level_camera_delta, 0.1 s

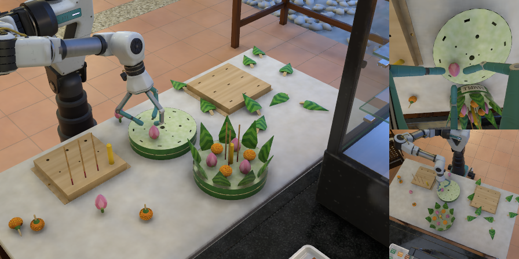R -145 972 1238, 19 97 -12, 96 -16 22, 45, tips 0 -29 168, 25 15 167, -25 14 167. Base. Camera 1056, -1 62 78, 100 1 0

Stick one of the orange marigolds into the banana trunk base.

R500499495501501500494t500505500i496497500m504498500
